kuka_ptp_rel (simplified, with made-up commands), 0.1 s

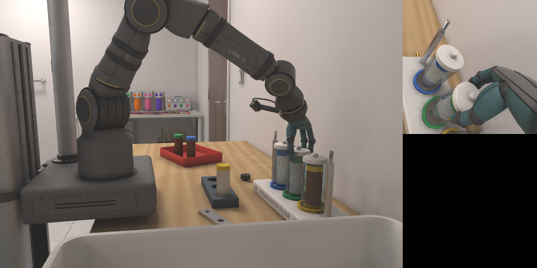R joints 52 30 41 101 16 30 -62, 536 -66 145, 0 0 -100, 86 50 0, 49, tips 13 7 105, 20 69 105, 5 69 105. Torso joints 582. Base. Camera 144 -812 328, 18 97 -16, 98 -19 0

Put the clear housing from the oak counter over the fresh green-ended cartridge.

GRIP(34.5)
SET_thumb({thumb_x 0.0, thumb_y -5.3, thumb_z 1.8})
SET_index({index_x -0.1, index_y 2.1, index_z 1.8})
SET_middle({middle_x 0.1, middle_y 3.1, middle_z 1.4})
